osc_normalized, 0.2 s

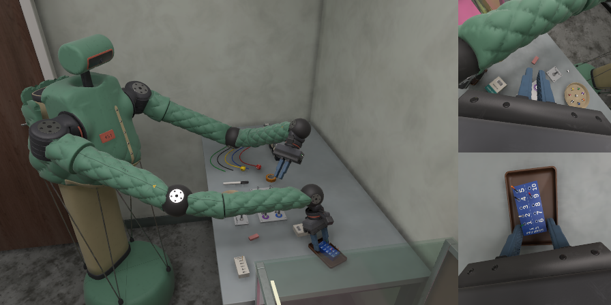R 1080 71 21, 32 -17 -93, -45 -89 1, 46. L 869 144 243, -15 -69 -71, -98 21 0, 10. Camera 1194 -897 988, -40 76 -51, 89 45 -3

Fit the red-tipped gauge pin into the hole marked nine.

[0.000, -0.001, 0.000, 0.000, 0.000, 0.000, 0.10, 0.000, -0.001, 0.000, 0.000, 0.000, 0.000, 0.81]
